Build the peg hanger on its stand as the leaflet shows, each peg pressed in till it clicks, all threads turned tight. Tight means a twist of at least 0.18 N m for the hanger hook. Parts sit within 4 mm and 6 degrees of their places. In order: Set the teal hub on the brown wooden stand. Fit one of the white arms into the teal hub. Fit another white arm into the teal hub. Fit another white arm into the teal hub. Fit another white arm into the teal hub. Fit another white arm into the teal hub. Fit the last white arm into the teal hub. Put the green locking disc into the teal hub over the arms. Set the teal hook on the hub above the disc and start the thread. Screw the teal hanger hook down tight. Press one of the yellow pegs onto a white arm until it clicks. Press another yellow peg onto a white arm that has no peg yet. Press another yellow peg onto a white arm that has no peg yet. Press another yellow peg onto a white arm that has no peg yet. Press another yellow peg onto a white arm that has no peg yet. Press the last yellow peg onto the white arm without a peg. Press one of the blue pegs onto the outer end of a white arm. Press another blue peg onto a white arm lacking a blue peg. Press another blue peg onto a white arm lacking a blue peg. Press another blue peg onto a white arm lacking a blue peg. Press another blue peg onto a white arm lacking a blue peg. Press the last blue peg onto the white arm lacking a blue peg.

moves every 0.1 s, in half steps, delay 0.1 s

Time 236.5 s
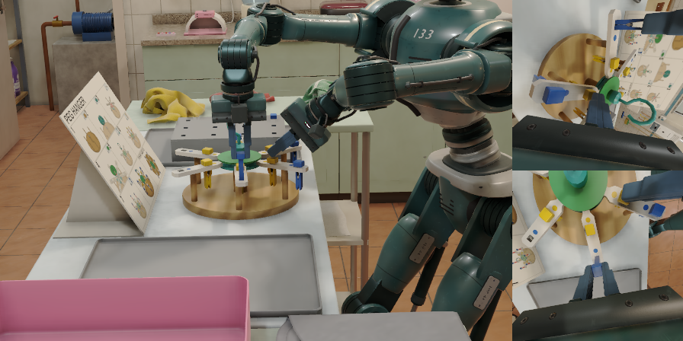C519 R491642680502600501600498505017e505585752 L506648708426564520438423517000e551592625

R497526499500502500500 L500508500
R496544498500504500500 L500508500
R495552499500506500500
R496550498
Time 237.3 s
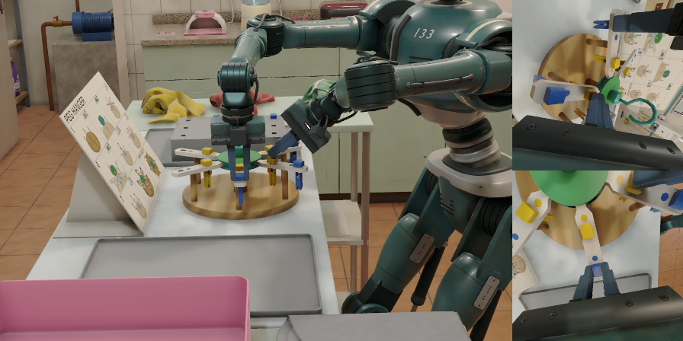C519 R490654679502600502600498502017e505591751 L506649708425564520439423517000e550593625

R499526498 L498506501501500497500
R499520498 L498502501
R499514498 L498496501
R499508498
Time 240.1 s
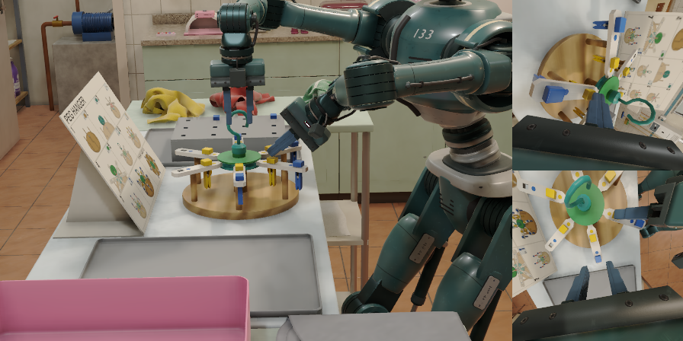C519 R491620690502600501600498502032e506575762 L506648708426564520438423517000e551592625

R516464619500502500500
R517492632e510498632
R518516634e519510633
R519534633
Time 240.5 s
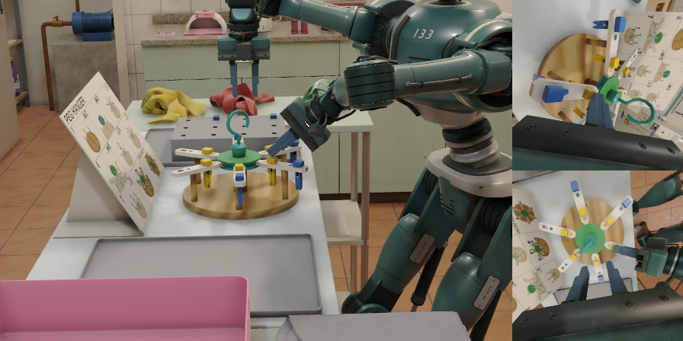C519 R495617716501600501600499501032e508574789 L506648708426564520438423517000e551592625

R519540633
R518544631
R518544631
R518544631501502497500
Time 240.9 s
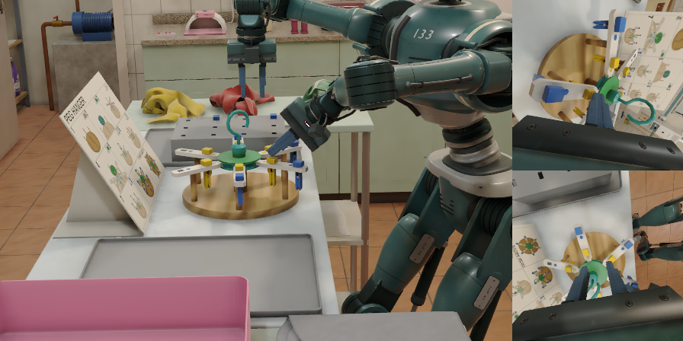C519 R499626745501600501600499501032e518582816 L506648708426564520438423517000e551592625

R518544631
R518544631500502500500
R519542629
R519542629
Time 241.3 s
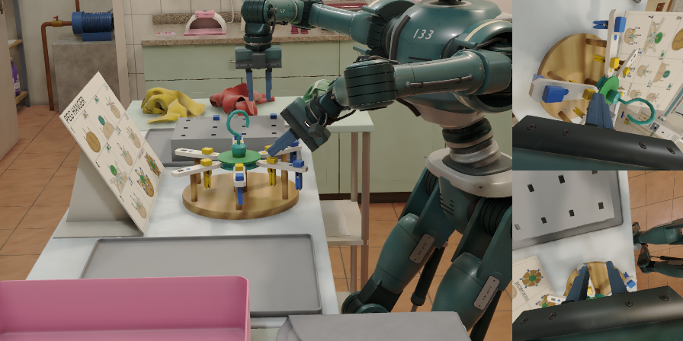C519 R503635773500600500600500499032e540591837 L506648708426564520438423517000e551592625

R517542630
R516542628
R517542630e610526527
R517542630e599526517
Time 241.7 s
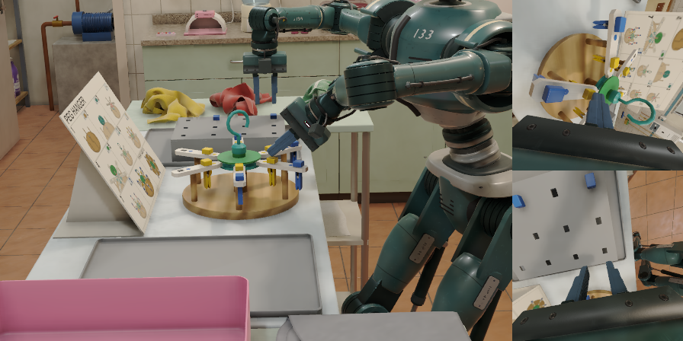C519 R506644801500600500600500499032e565597847 L506648708426564520438423517000e551592625

R517540625500502500500e587522508
R516538619e575514504
R514534604e557506501
R509524574e535502500
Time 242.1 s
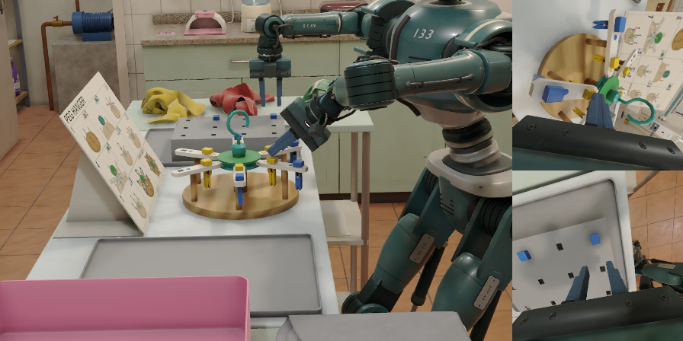C519 R510652826500600500600500498032e582601848 L506648708426564520438424517000e551592625

R506514545e518504499
R502506520
R501502506
R500500500
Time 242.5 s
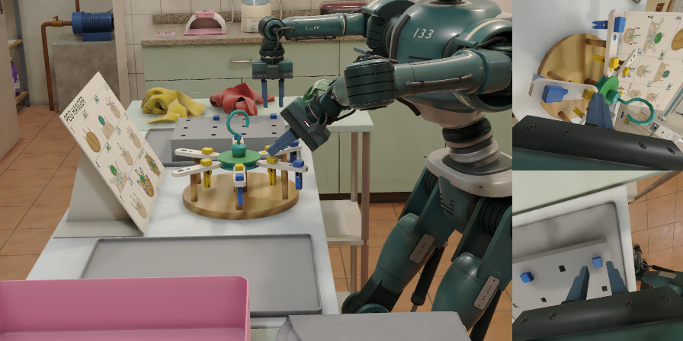C519 R511654832500600500600500498032e584601848 L506648708426564520438423517000e551592625

hold
hold
hold
hold
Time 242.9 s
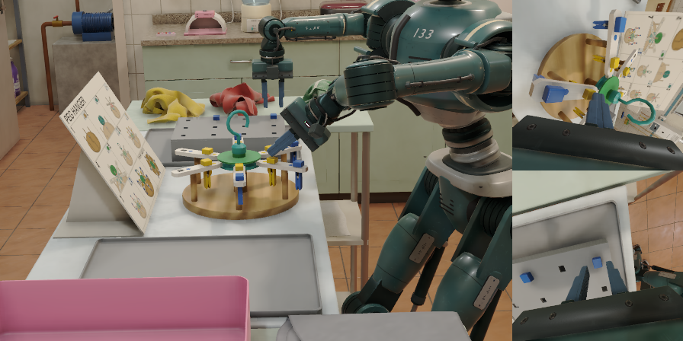C519 R511654832500600500600500498032e584601848 L506648708426564520438423517000e551592625

R499500498
hold
hold
hold
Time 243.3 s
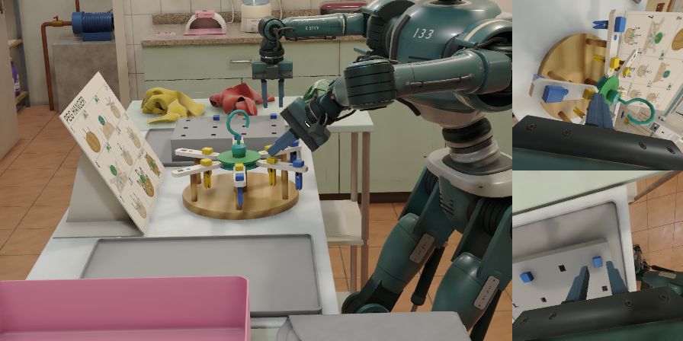C519 R511654832500600500600500498032e584601848 L506648708426564520438423517000e551592625

R500508500
R500518500
R498526501
R498530501
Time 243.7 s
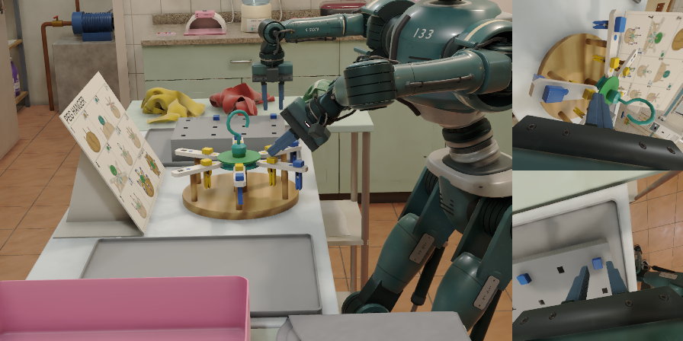C519 R511658832500600500600500498032e584601848 L506648708426564520438423517000e551592625

R501528502
R503522501
R500512500
R500504500500500500468
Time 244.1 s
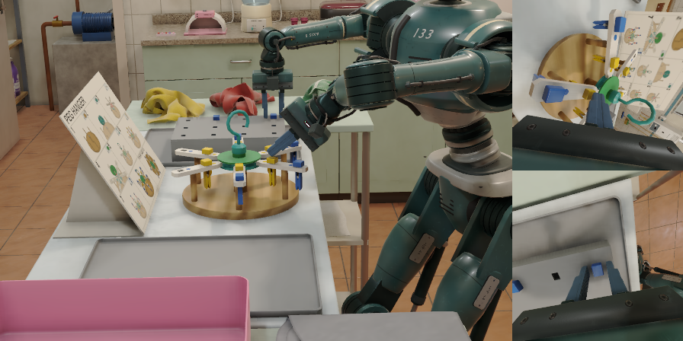C519 R511662832500600500600500498032e584600848 L506648708426564520438423517000e551592625

hold
hold
hold
hold
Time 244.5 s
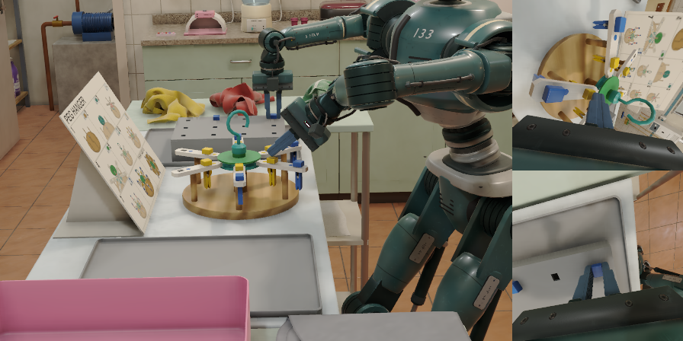C519 R511662832500600500600500498017e584600848 L506648708426564520438423517000e551592625

hold
R500496500
R500484500
R500466500
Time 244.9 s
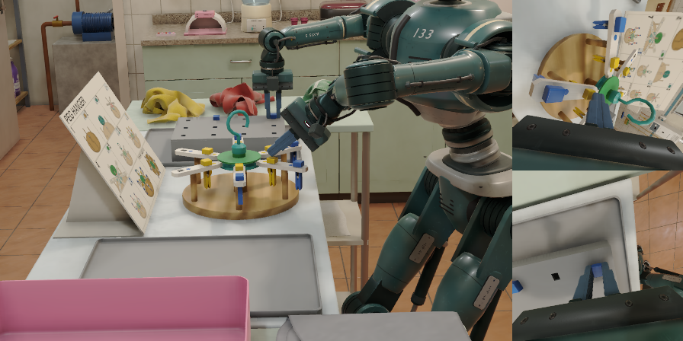C519 R511661832500600500600500498017e584600848 L506648708426564520438423517000e551592625

R500436500e497506499
R499412498e490506499
R494400487499502498500
R487402471500506500500e466480502
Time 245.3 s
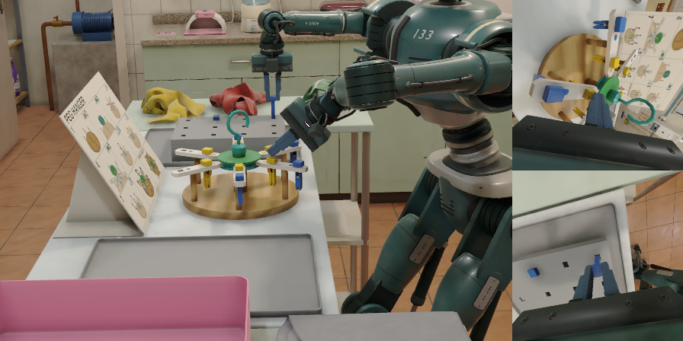C519 R510644831500600500600500498017e582601848 L506648708426564520438423517000e551592625

R476426440500514500500e447474501
R465454411500520500500e425480496
R453480388500524500500
R448492375500526500500
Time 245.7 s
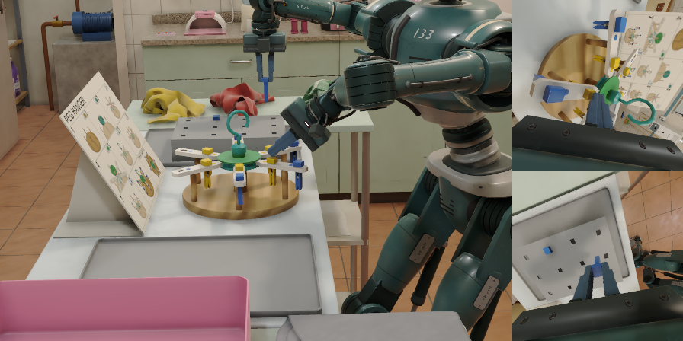C519 R503632814500600500599500484017e568596847 L506648708426564520438423517000e551592625

R449500369500526500500
R450500371498528501500
R450502371498528501500
R448502370499528503500e392480437
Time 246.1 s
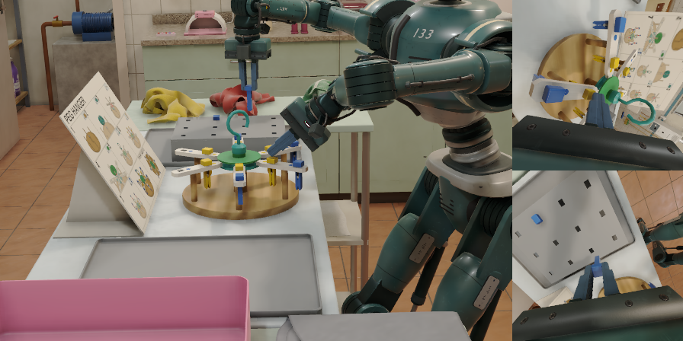C519 R492632786501600500594499465017e543593838 L506648708426564520438423517000e550592625

R448500370499528503500
R448498370499528503500
R449500369498528501500
R449500372499528503500
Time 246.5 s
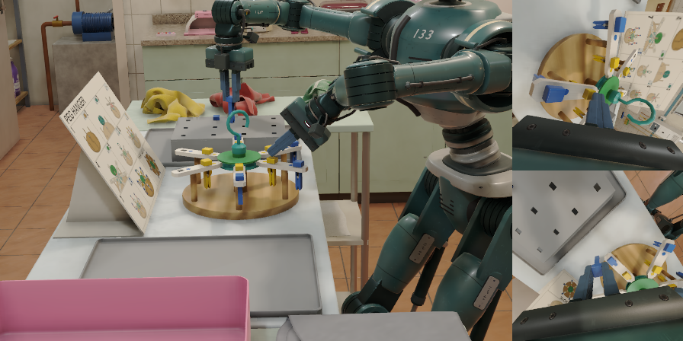C519 R481632758501600500584499446017e520589820 L506648708426564520438424517000e551592625

R449500372499528503500
R448500370499528503500
R446500371499528503500
R447500373499528503500
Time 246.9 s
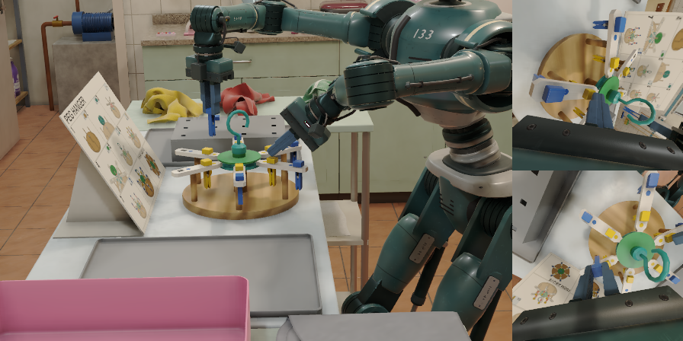C519 R470632730501600501571500430017e506587794 L506648708426564520438424517000e551592625

R447500373499526503500
R449502377499526503500
R456506396499522503500
R465512423499518503500
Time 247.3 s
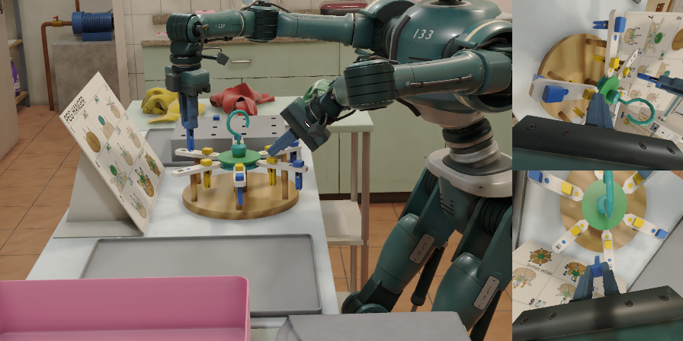C519 R460633704501600501557500418017e503586764 L506648708426564520438424517000e551592625

R477520458499510503500
R487526482499504503500
R493518497
hold
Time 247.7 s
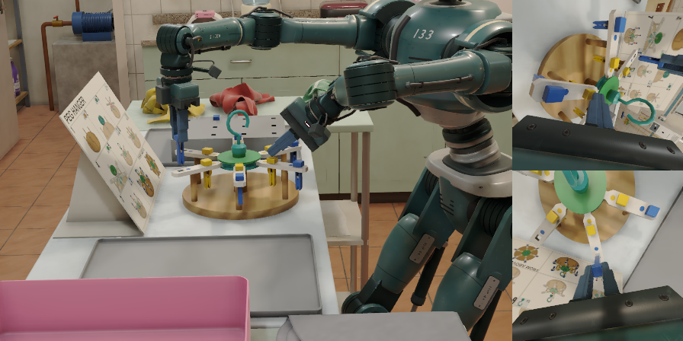C519 R458638697500600500553500415017e504588755 L506648708426564520438424517000e551592625

hold
R498500501
R498500501
R497502502499502498500
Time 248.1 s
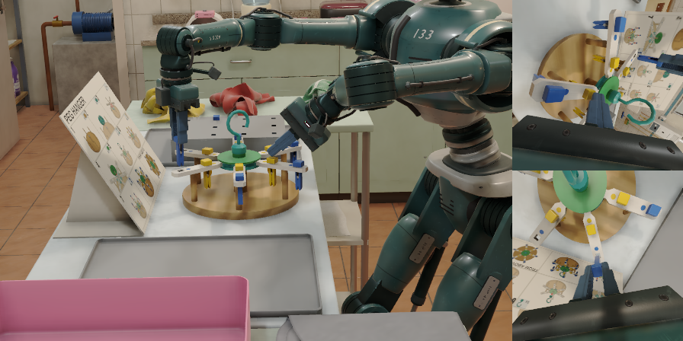C519 R457638697500600500553500415017e504588756 L506648708426564520438423517000e551592625

R495506503500502496500
R494512501499502494500
R496516500
R498516501
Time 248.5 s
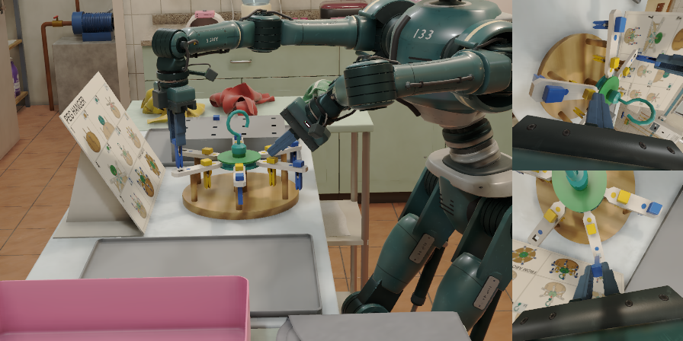C519 R456640698503600499552498415017e504590754 L506648708426564520438423517000e551592625

R498514501
R500514500
hold
hold
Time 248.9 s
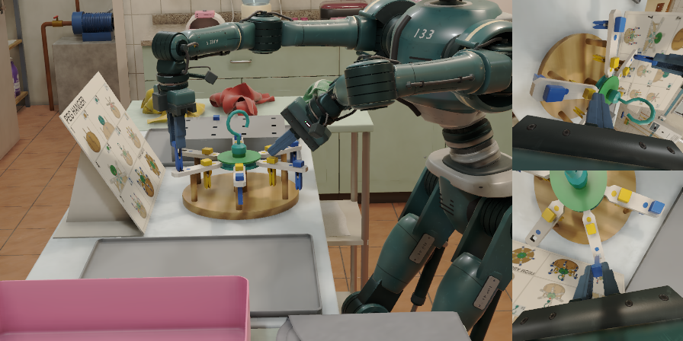C519 R456640698503600499552498415017e504590754 L506648708426564520438423517000e551592625

R498504501
R498494501
R498484501
R500478500
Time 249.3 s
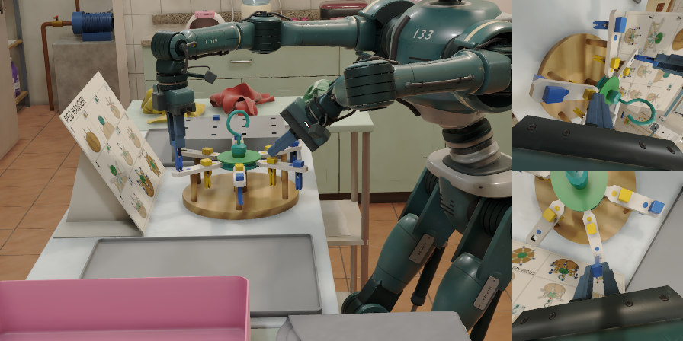C519 R456639698503600499552498415017e504589754 L506648708426564520438424517000e551592625

R500484500
hold
hold
hold
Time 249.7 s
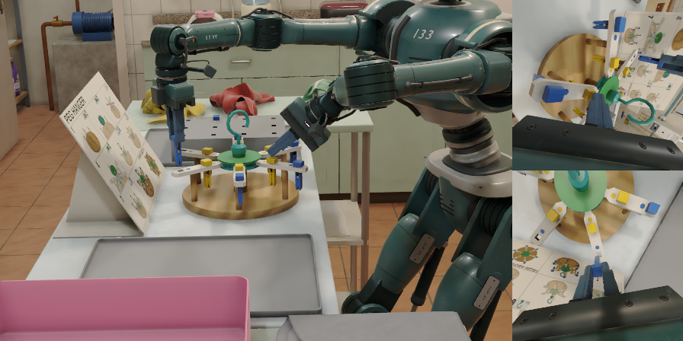C519 R456637698503600499552498415017e504588754 L506648708426564520438423517000e551592625

R502506496499498498500
R503512493501496497500
R502516496
R502516499500498500500
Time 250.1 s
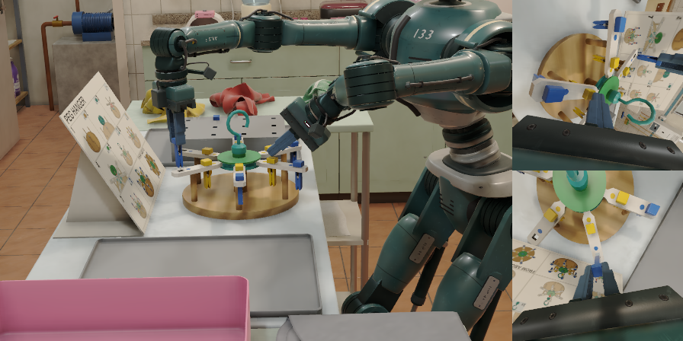C519 R457639697504600500553497416017e505589752 L506648708426564520438423517000e551592625

R500516500
R500514500
hold
hold
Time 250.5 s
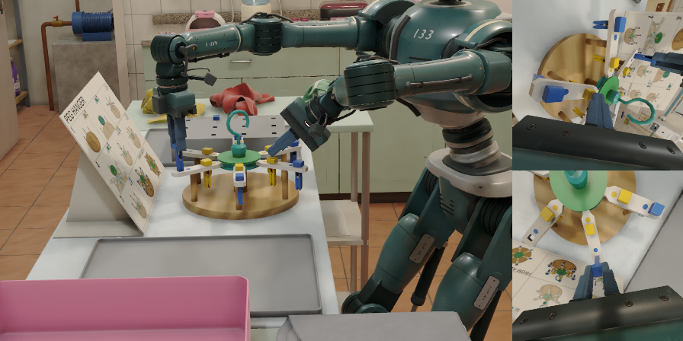C519 R457642697504600499554497416017e504591753 L506648708426564520438423517000e551592625

hold
R499512498 L500506500
R501528497 L500512500
R500546496500498500500
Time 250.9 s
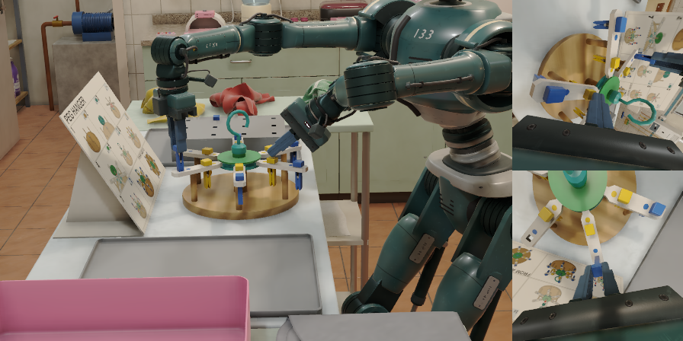C519 R457644697504600500554497416017e504592753 L506649708426564520438423517000e550593625

R501554495498496501500
R501550495
R500540496
R498532497
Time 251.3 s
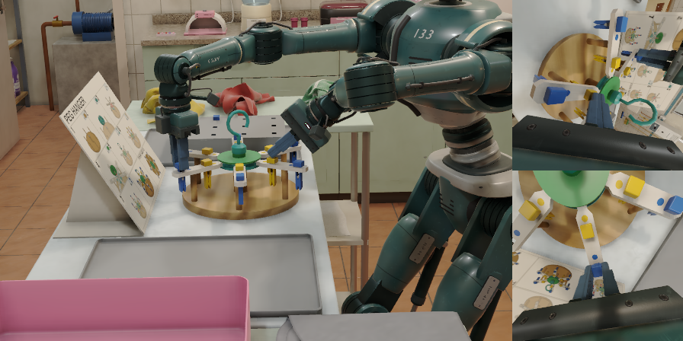C519 R457654696504600500555497417017e504597753 L506649708426564520438423517000e550593625

R498526497
R498528497
R498526497
R498520497 L499500498
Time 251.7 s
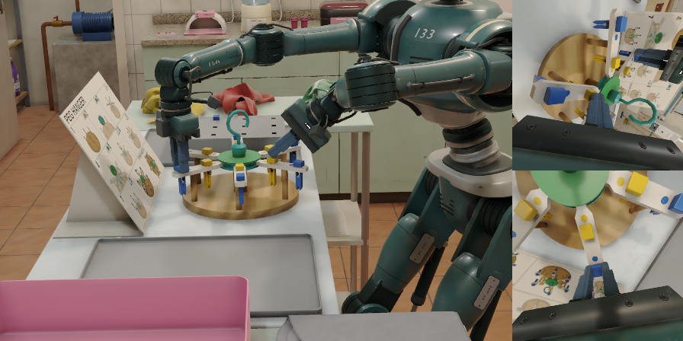C519 R457654697503600500555498417017e504597753 L506649709426564520439423517000e550593625

R498514497 L499496498
R498506497 L497496499
R498500497
R498496497 L497498499
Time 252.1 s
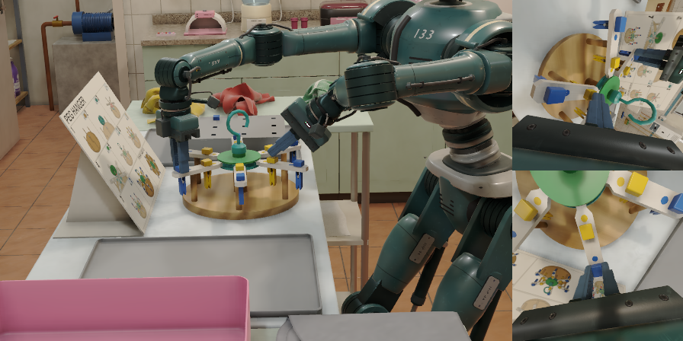C519 R457654697504600500555498417017e504597753 L506648708426564520438423517000e551593625

R498492497
R498490497
R499488498
R499490498
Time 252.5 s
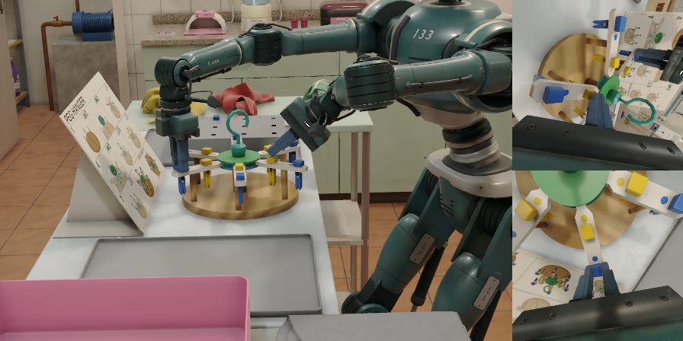C519 R457654696503600499555497417017e504597754 L506648708426564520438424517000e551592625

hold
hold
R499500498
R499504498501500497515
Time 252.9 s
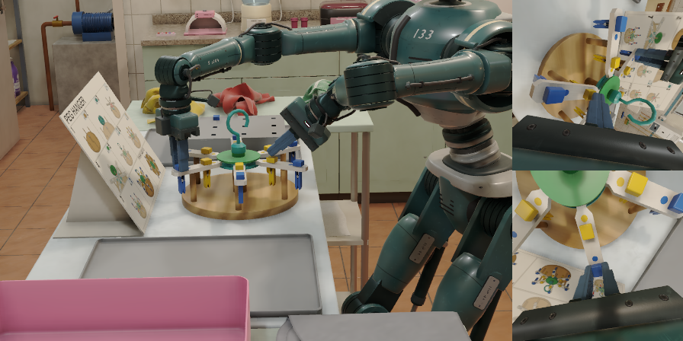C519 R457654696503600499555497417017e504597754 L506648708426564520438423517000e551592625

hold
R500500500
hold
R501498502
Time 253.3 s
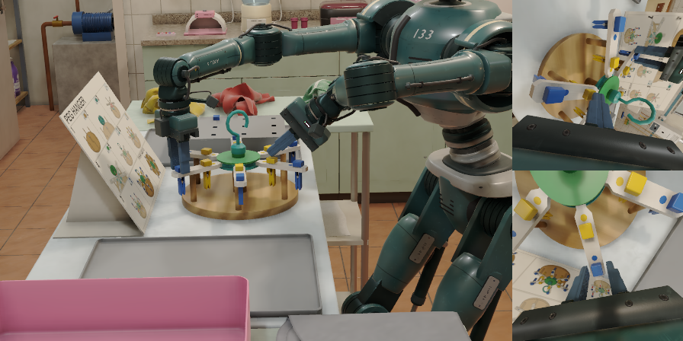C519 R457654696504600499555497417032e504597753 L506648708426564520438423517000e551592625

R500484500
R499470503
R502462515500496500500
R504464537500492500500
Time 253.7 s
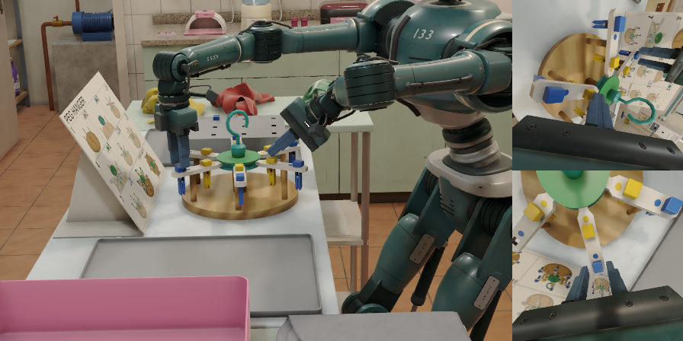C519 R457649697504600499556497417032e504594755 L506648708426564520438423517000e551592625

R506480571500486500500
R510498602500480500500
R512508624500476500500e501498630
R513510634500472500500e513500634
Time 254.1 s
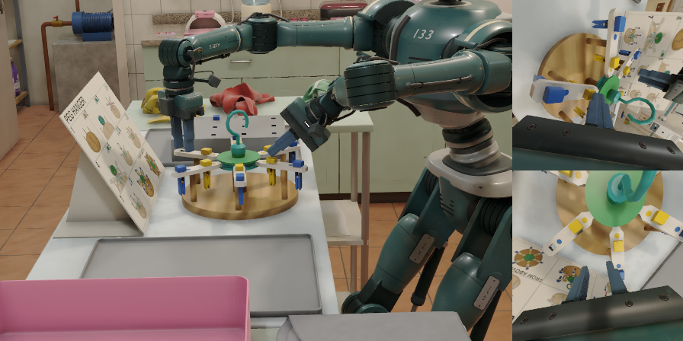C519 R459647717503600499567498426032e503593777 L506648708426564520438423517000e551592625

R515510638499470498500e525502627
R515512641499472498500e535506619
R513512642500472500500e543506614
R513510637500472500500e552504602
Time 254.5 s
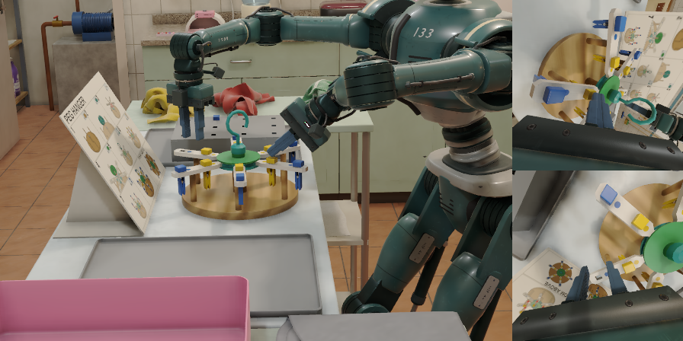C519 R462649747502600499581498442032e510594804 L506648708426564520438424517000e551592625

R514508636500472500500e557498594
R514510639502472499500e563502588
R514508639502472499500
R514510639502472499500
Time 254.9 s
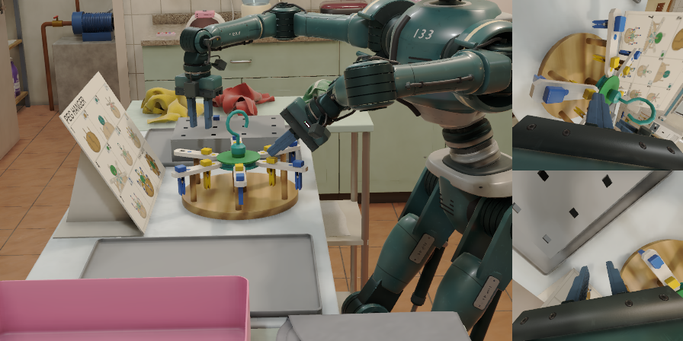C519 R465651777501600500592499460032e523594823 L506648708426564520438423517000e551592625

R513510637500472500500
R513510637500472500500
R514510636500472500500
R513510634500472500500
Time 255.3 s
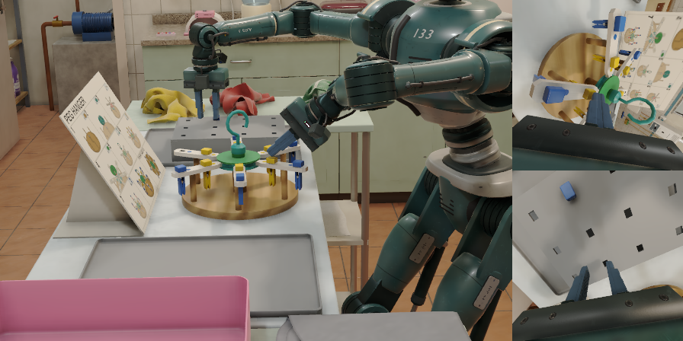C519 R468653807501600500598499480032e537595835 L506648708426564520438423517000e551592625

R513508626500472500500
R512508609502476499500
R508506579502484499500
R503504547500490500500
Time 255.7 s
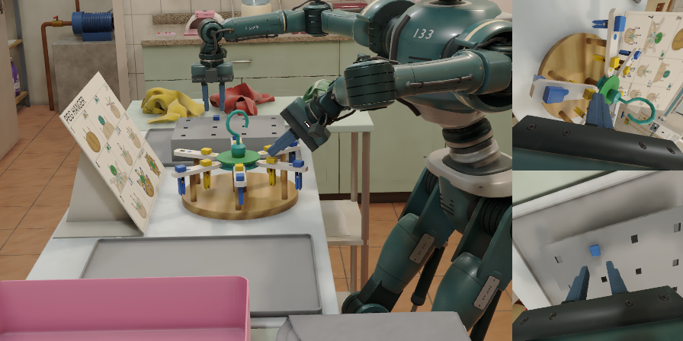C519 R470654830500600500600500496032e544595839 L506648708426564520438423517000e551592625

R502502522
hold
hold
R499500498
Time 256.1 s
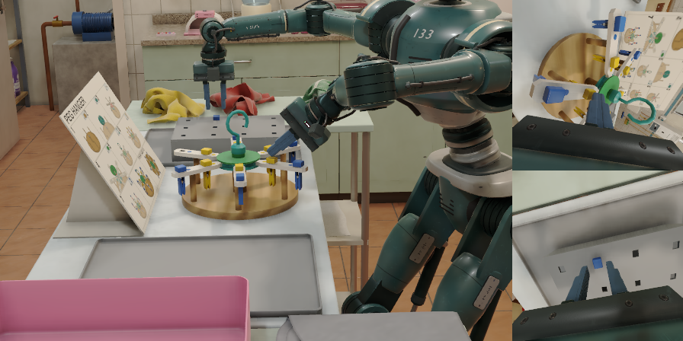C519 R471654833500600500600500498032e545595840 L506648708426564520438423517000e551592625

hold
R499508498
R500518500
R502526499
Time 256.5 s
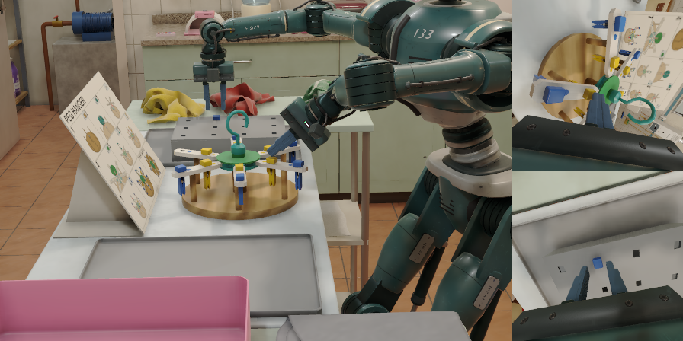C519 R471656833500600500600500498032e545595839 L506648708426564520438423517000e551592625

R502530499
R500528500
R500520500
R500510500
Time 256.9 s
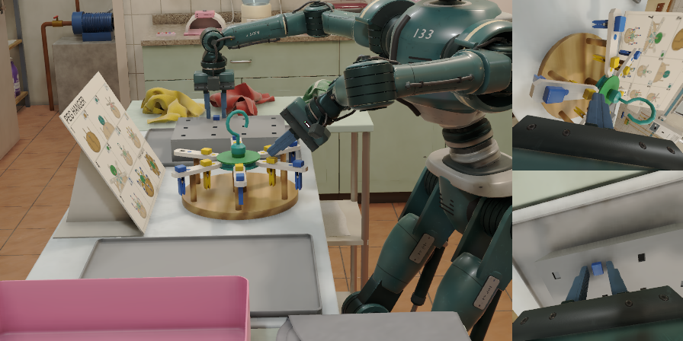C519 R471662833500600500600500498032e544596839 L506648708426564520438423517000e551592625

R500504500500500500468
hold
hold
hold
